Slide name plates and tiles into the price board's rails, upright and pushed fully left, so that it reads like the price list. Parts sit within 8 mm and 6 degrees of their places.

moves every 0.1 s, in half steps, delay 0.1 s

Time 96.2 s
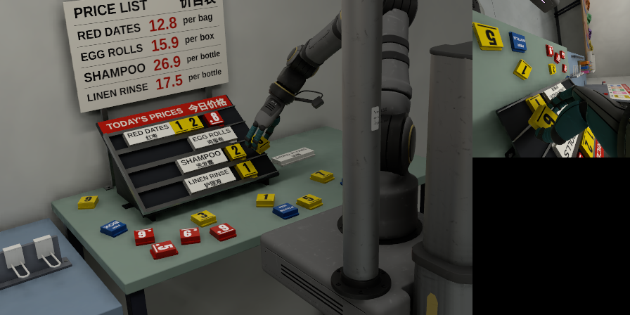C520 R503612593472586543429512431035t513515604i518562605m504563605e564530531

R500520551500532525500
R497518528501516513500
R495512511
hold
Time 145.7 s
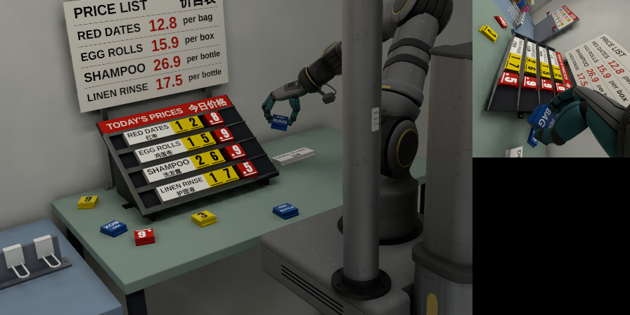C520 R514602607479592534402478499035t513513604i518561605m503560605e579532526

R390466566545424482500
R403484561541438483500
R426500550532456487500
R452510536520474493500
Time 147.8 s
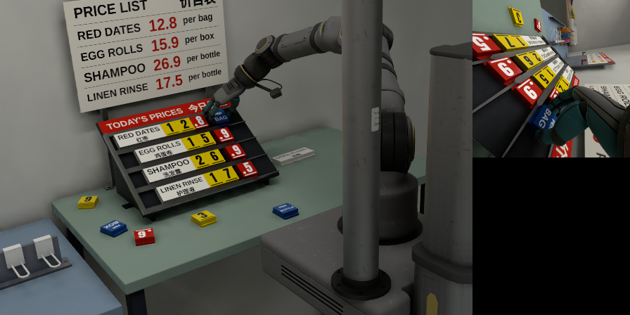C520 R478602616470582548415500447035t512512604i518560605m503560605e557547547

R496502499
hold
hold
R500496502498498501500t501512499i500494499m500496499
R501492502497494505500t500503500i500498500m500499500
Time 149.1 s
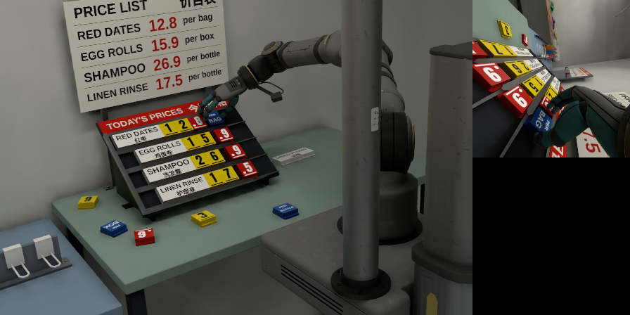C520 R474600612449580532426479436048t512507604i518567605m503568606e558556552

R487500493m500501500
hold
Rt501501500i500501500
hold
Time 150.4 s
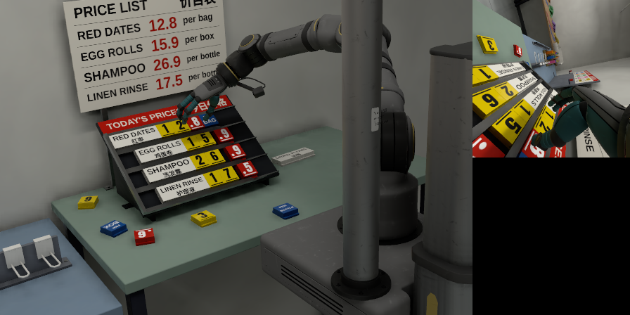C520 R465596596456585528426482435055t513504604i518572605m503572605e556545546

R400536367485492470500t500501500
R400542369485490470500
R401546373485490470500
R400552375487488470500
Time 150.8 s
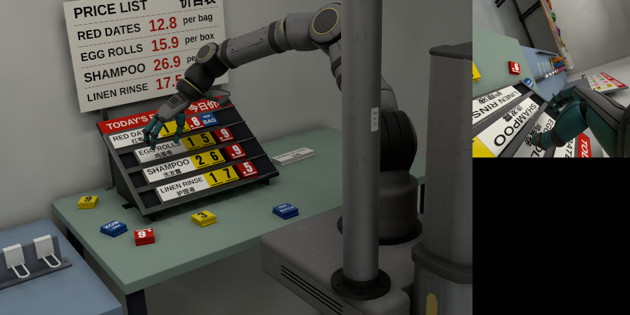C520 R446603570473595517427491432054t513505604i518572605m503572605e542541542

R400558377486488472500
R401568380486486472500
R407578389486486474500
R426588414487486476500
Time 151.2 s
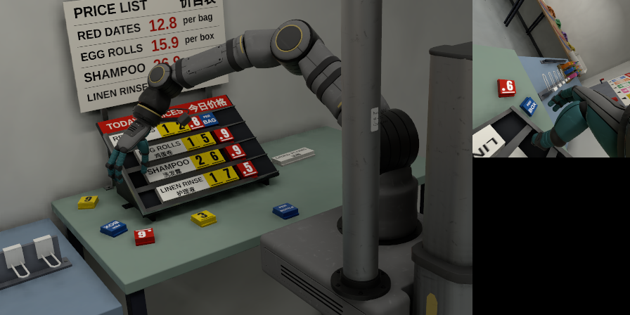C520 R429614549489599507431497427054t513505604i518572605m503572605e523547539

R448594444488490481500
R474584473493494488500
R490566491
R498538500
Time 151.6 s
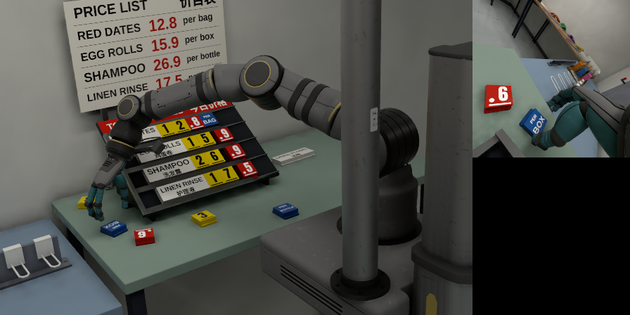C520 R421629539500600500435500424054t513505604i518572605m503572605e507563535

hold
R501504502
hold
hold
hold
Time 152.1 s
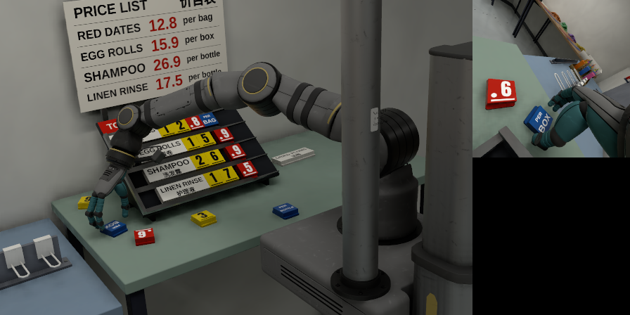C520 R421633539500600500436500423054t513505604i518572605m503572605e506566535

R502510500t500506500i499494500m500495500
R502520499
R504524499t500506500m500495500
R502516500t500505500i500495500m500495500
Rt500504500i500495500m500495500
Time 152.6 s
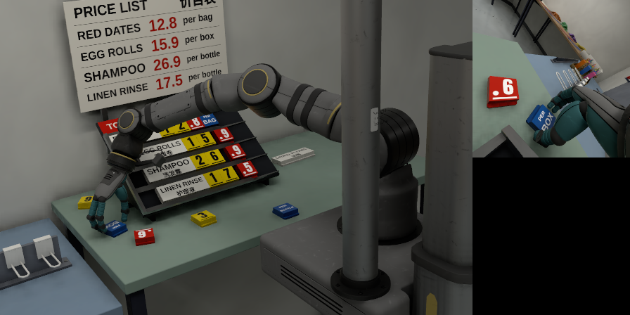C520 R421635539500600500436500424044t513510604i517567605m503568605e506567535

R502502500500498500500t500504500i500495500m500495500
R502500500t500504500i500495500m500495500
Rt499500500i501500500m500499500
Rt500506499i500497499m500498499
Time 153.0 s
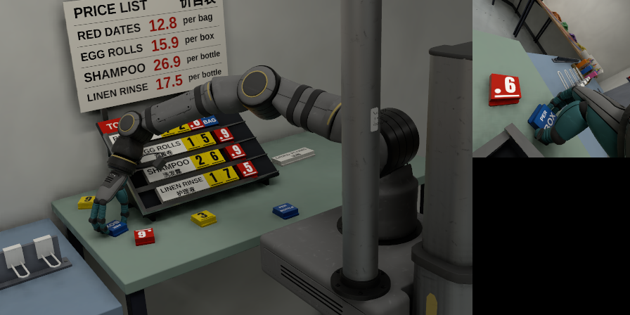C520 R421636539500600500436500423038t513513604i517563605m503564606e506568535

Rt501512498i500494499m500497499
R502486500t501516497i499491498m500495498
R502464500
R501432494500506502500t501515497i500490498m500494498
R498404481501516502500
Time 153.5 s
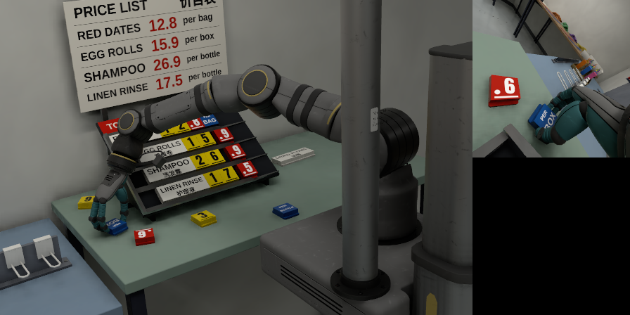C520 R421634539500600500436500423035t513515604i517562605m503563605e506567535

R512390486507534506500m501494499
R538390505512558511500
R568406535513580515500
R592426561512594519500
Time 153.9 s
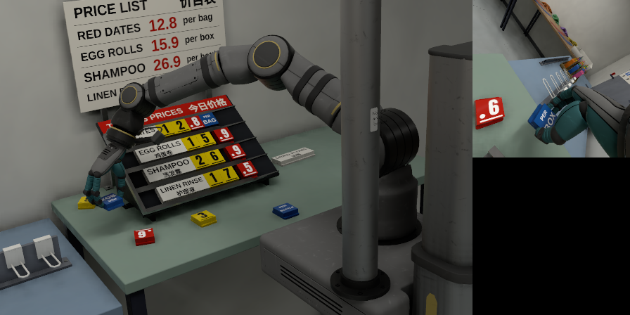C520 R421620537498600503427500432035t513515604i518562605m503563605e514550533

R603446578511600523500
R607460587510602525500
R604470589508602527500
R600476588504602528500
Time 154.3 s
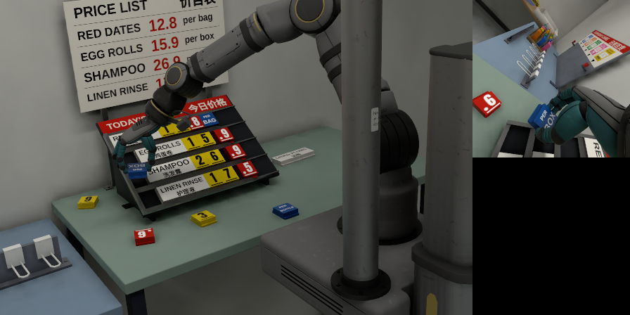C520 R436607548490599513402493480035t513515604i518562605m504563605e534528523

R596480589501600531500
R591480585500598535500
R589482585499598537500
R589486585497598536500
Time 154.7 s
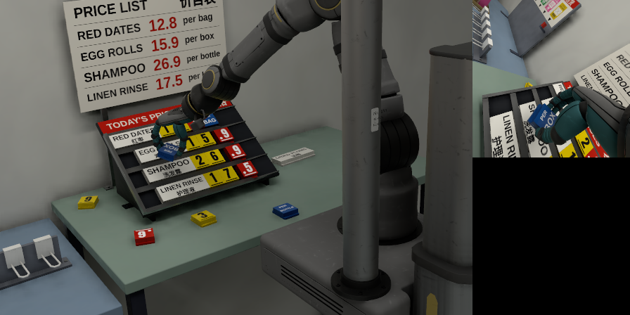C520 R454603565483596524414474545035t513515604i518562605m504563605e540520509

R589492585495598538500
R587496585493598539500
R583498582490598543500
R579500581489596545500
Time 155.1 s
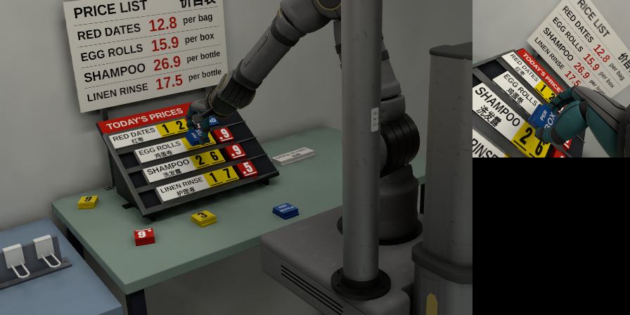C520 R469600579478592533461461583035t513515604i518562605m504563605e540519505

R575502580487594546500
R572504579486594548500e482514541
R572508579484592550500
R570510578484592552500
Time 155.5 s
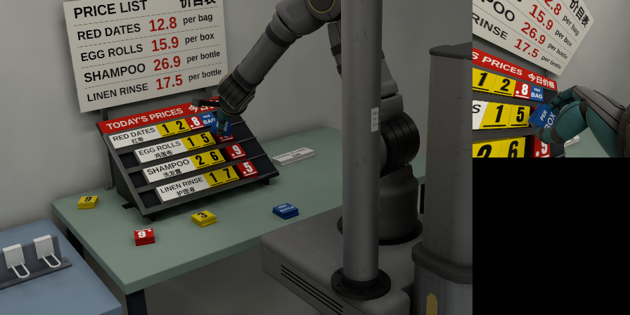C520 R482600593473588540523465591035t513515604i518562605m504563605e537521509

R564518577482584549500
R551524570485574546500
R537528558487556536500
R523526542492538525500
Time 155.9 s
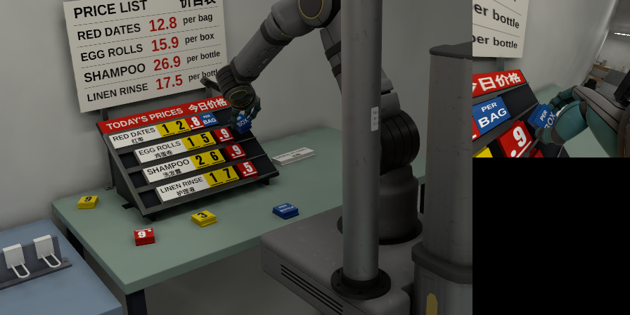C520 R493602607470584546572488568035t513515604i518562605m504563605e535524518

R512520526495522513500
R505510514499510506500
Rt502515497
hold
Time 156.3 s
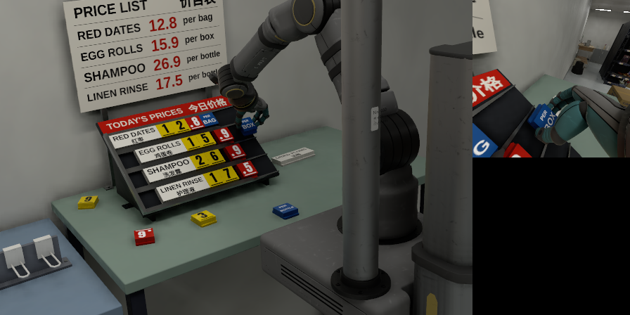C520 R496606612469582548584500554035t513515604i518562605m504563605e533528523

hold
R498512508
R495522513500500502500
R487524509
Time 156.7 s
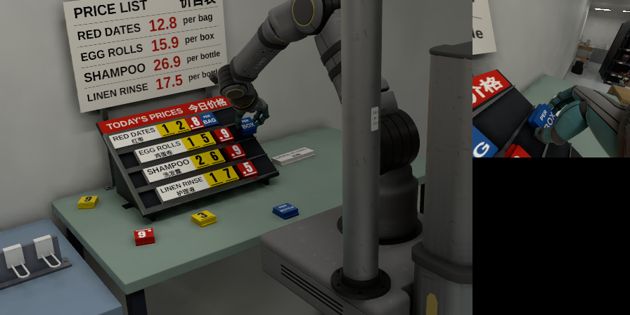C520 R496606613469582548584500554035t514515604i518562605m504562605e533528524

R480514497
R467510482498500500500
R453510472497500497500
R444508468
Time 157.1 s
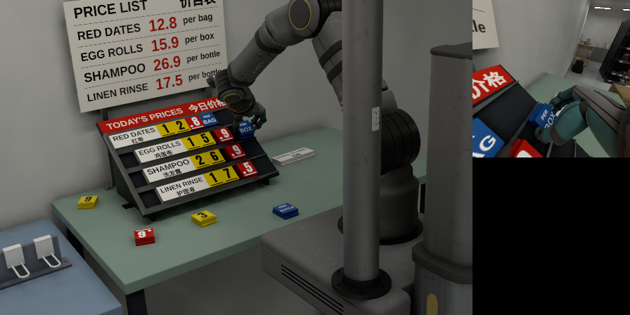C520 R494609613469582549584500553035t514515604i518562605m504563605e531530525

R442506468
R460502478
R478502489
hold
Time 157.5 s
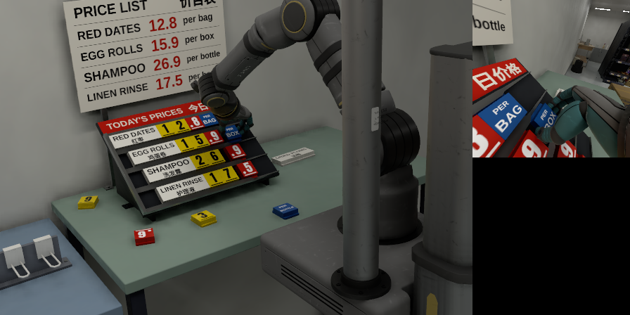C520 R485610607470583548585500553035t514515604i518562605m504563605e528531525

R496502499
hold
hold
R500496500499498504500t500510499i499493499m500496499
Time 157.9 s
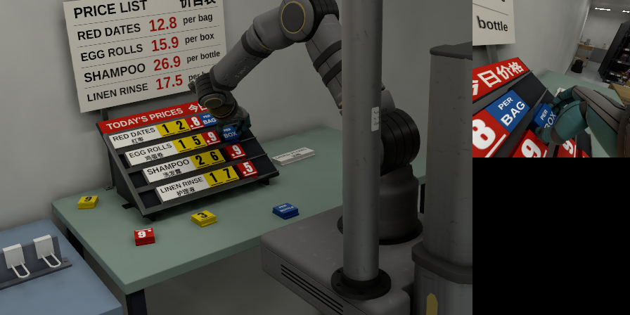C520 R484610607470583548585500553035t514515604i518562605m504563605e527531524

R504492501496494507500t500503500i500498500m500499500
R508490500489484520500t500499500i500501500m500501500
R511488498481476528500t500499500i500502500m500502500
R501488494483476529500t500499500i500502500m500502500
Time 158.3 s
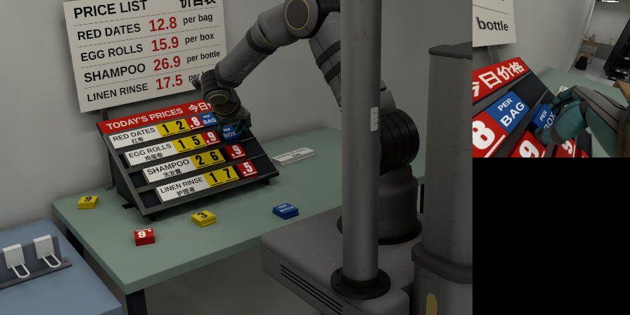C520 R484609607465582544582505556037t514513604i518563605m504563605e529530524

R487490487487482521500t500498500i500502500m500503500
R472496481493490513500t500495500i500506500m500506500
R466498478
R468498480t499497500
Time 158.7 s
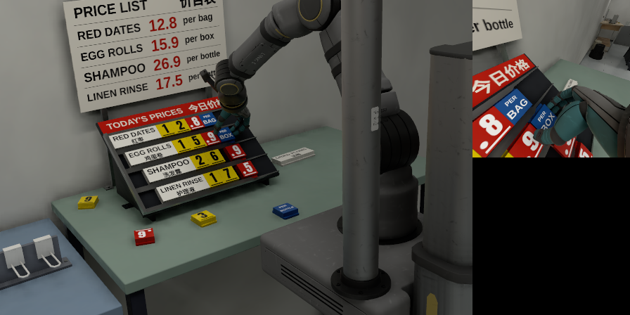C520 R483608604449580532574521564043t514511604i518566605m504567605e535526522

R475500484i500502500
hold
R495500497
hold
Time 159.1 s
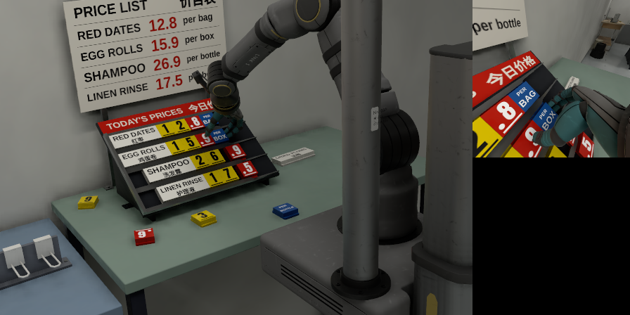C520 R478608601448579532573522564050t513508604i518571605m504571605e534526521

hold
R507484489498500500500t500498500i500502500m499502500
R519470472497502497500
R541474440491504487500
R560490412485506478500m500501500
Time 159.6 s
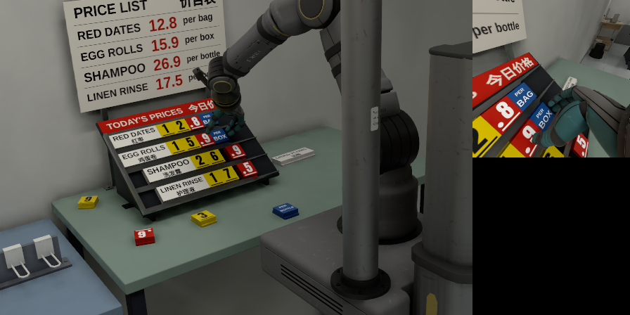C520 R480605598449580531574522564053t513507604i518573605m503572605e535525520

R575516393476508470500
R582536382473508465500
R584552380471508460500
R584560380471508460500
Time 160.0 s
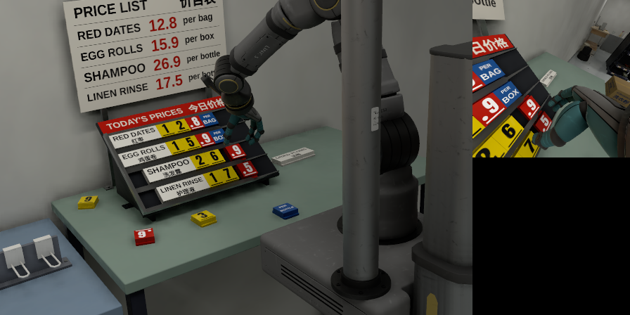C520 R490607582462589524579517559054t513506604i518573605m503573605e540520510

R582568382471506458500
R579576385472504460500
R572580398476504463500
R559578416480502471500
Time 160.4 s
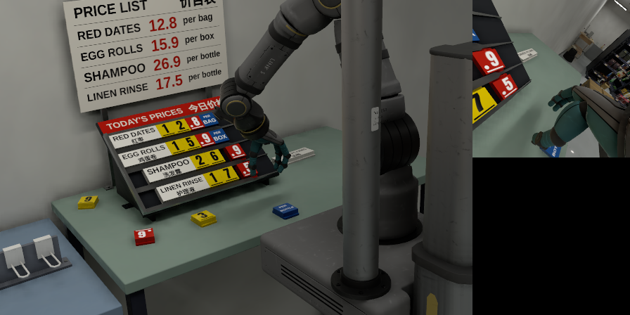C520 R507620559488599508584506554054t513506604i518573605m503573605e540519507

R540568444486502480500
R524554469491500487500
R512534486
hold
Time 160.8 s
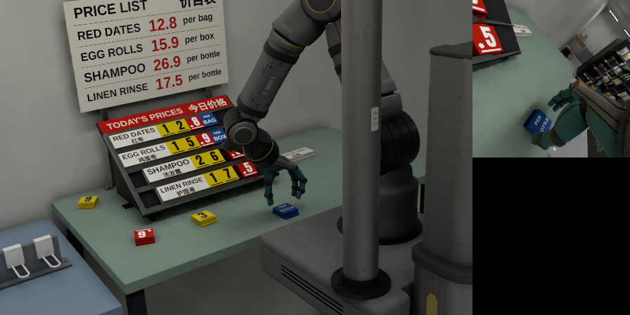C520 R514631549499600500585500553054t513506604i518573605m503573605e536521511

R502506500
hold
R500500502
hold
R500506500t500506500i500494500m500495500
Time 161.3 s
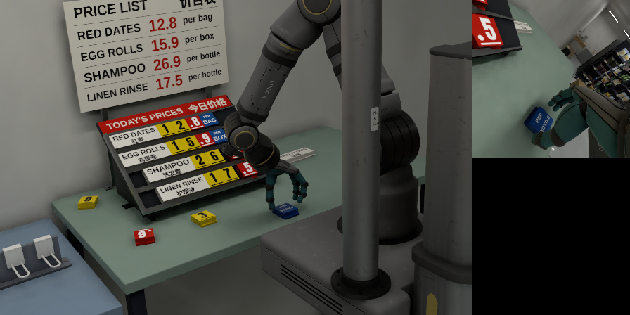C520 R514633549500600500585500553054t513506604i518573605m503573605e535522513

R500518500500502500500
R500524500m500495500
R500520502t500504500i500495500m500495500
R500512502t500504500i500495500m500495500
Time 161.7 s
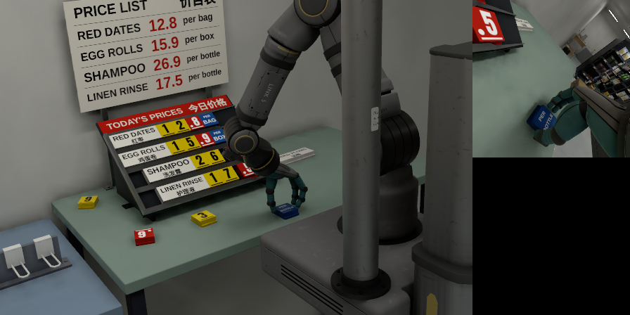C520 R514635549500600500585500552044t513511604i518567605m503568605e534523515

Rt500504500i500495500m500495500
Rt500504500i500495500m500495500
Rt500499500i499500500m500499500
Rt500506499i500497499m500498499
Rt501512498i500494499m500497499
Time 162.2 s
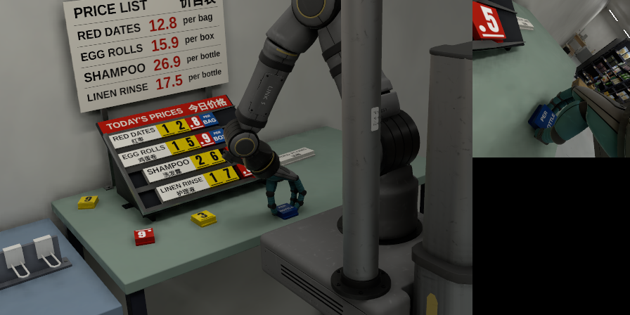C520 R514636549500600500585500552037t513514604i518563605m503563605e533524516

R500498500t501516497i500491498m500496498
R501480502
R500460510503500503500t501515497i500490498m500494498
R495438536511500507500m501494499
R490426568520500513500
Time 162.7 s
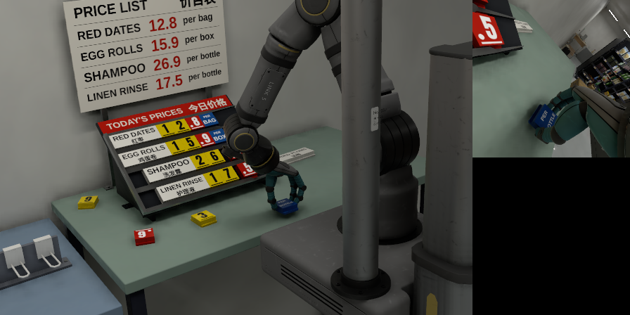C520 R514632550499600501585500552035t513515604i518563605m503563605e534523514

R485424597529500517500
R482428617536498523500
R477438628540498524500
R476444634541498524500
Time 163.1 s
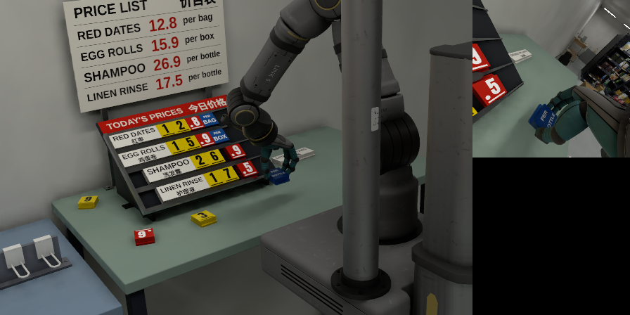C520 R511621564490598515585501553035t513515604i518562605m504563605e540520509

R476454636541500524500
R476464636540498524500
R477482622536498523500
R479500604528498519500
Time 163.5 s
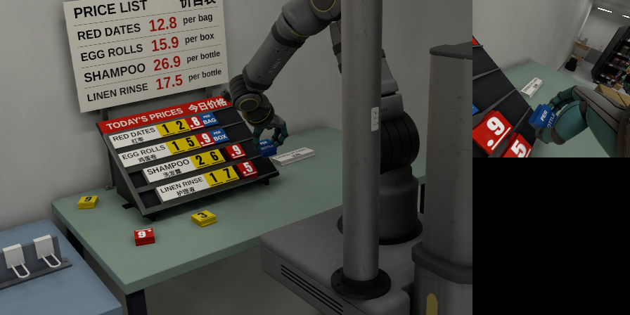C520 R506612590475589539585500553035t513515604i518562605m504563605e539521512

R483514572520500513500
R488520542
R493516519
hold
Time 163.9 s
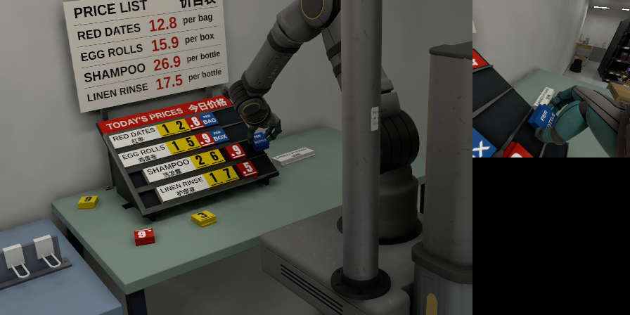C520 R503614602469582548584500554035t513515604i518562605m504563605e536525520

hold
hold
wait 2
R496512507
R493522513
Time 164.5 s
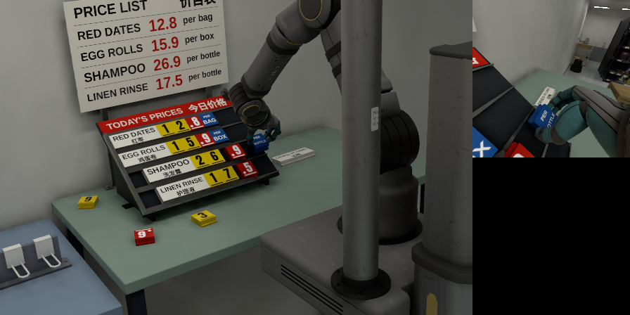C520 R503614603469582549584500554035t513515604i518562605m504563605e536525521

R486524507
R481516495500498498500
R470508480499498498500
R458506471497500497500
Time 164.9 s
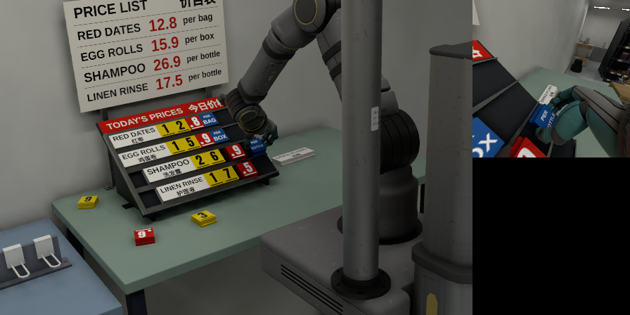C520 R500618603469582549584500554035t513515604i518563605m504563605e534527523

R446504467
R444504466498500500500
R460504476
hold
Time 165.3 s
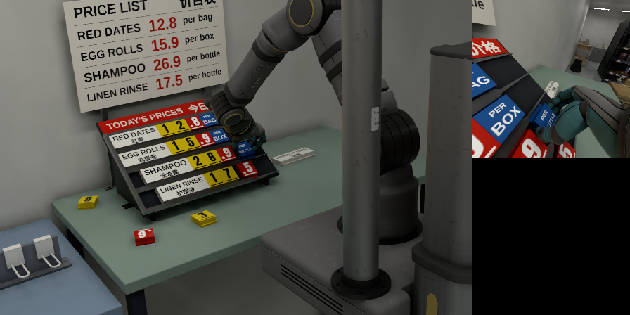C520 R493618598470583548584499554035t514515604i518563605m504563605e531528523

hold
R496502499
hold
hold
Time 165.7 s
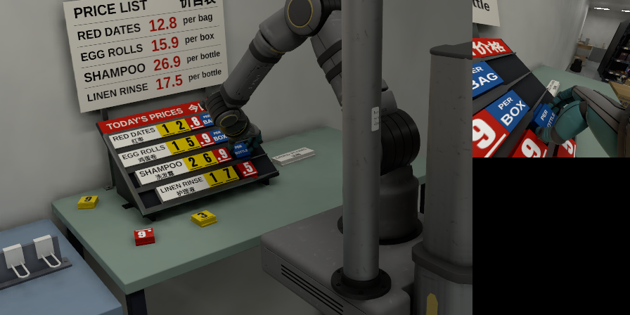C520 R491618597470583548584500554035t514515604i518563605m504563605e530529523

R500498500499498504500t500510498i499493499m499496499
R504494499496494507500t500503500i500498500m500499500
R508490500488484518500t500499500i500501500m500501500
R511488498481476528500t500499500i500501500m501502500
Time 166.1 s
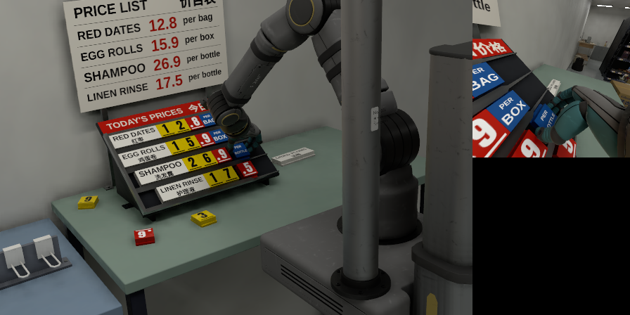C520 R490617596468582547584501555036t514515604i518563605m503563605e531528522

R502490492481476528500t500499500i500502500m500502500
R487492487486482523500t500498500i500503500m500503500
R472498481t500495500i500506500m500505500
R466498479t499495500m500505500
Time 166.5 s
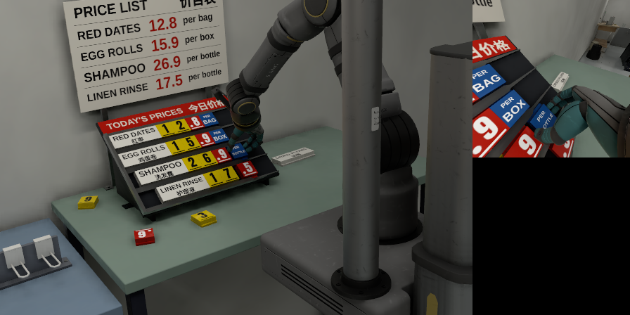C520 R489616594450580533574520564041t514513604i518566605m504566605e537524519

R470500480
R475500484
hold
Ri499500500
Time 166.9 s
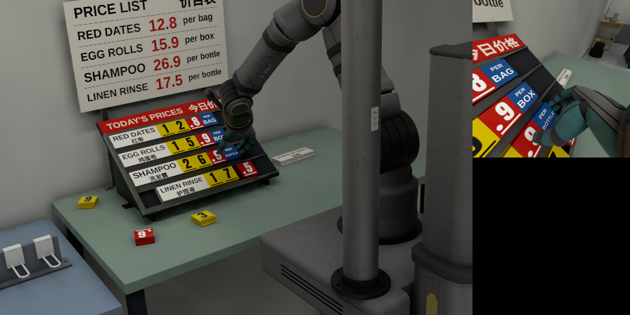C520 R484616591448580532573522565049t513508604i518570605m504571605e536524518

hold
Rm499499500
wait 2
R503488495t500498500i500502500m500501500
R507472489i500502501m500502500
R507446489
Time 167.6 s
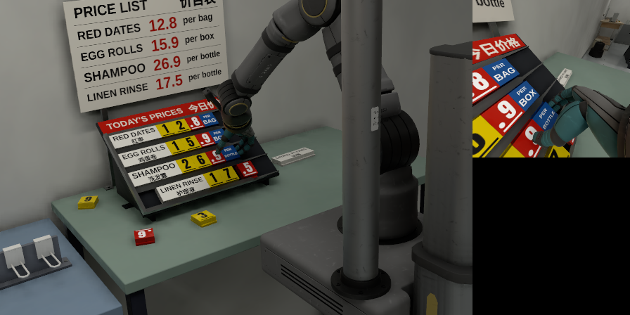C520 R484615591448580532573522565051t513508604i517571605m503571605e536524518

R506428493
R503422497i500499500
R502430499
R500454500
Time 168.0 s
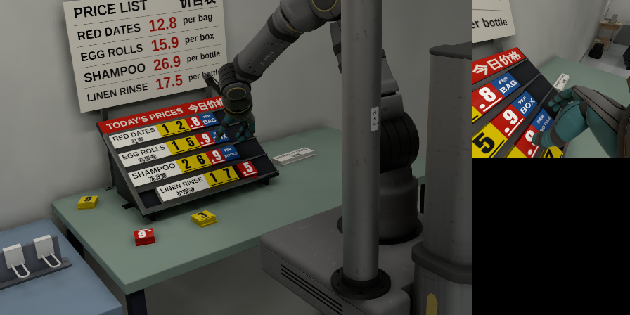C520 R485605589448579532573522565054t513506604i517573606m503573605e540521512

hold
R501494502
R501498502
hold
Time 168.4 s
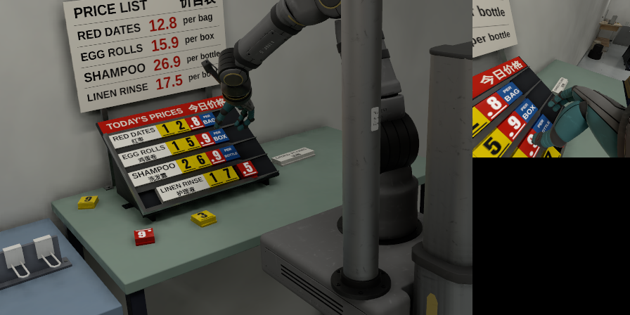C520 R485599589448580532573522565054t513506604i517572606m503573605e542520509

hold
B501496500
B504486500
B509471500
B513458501
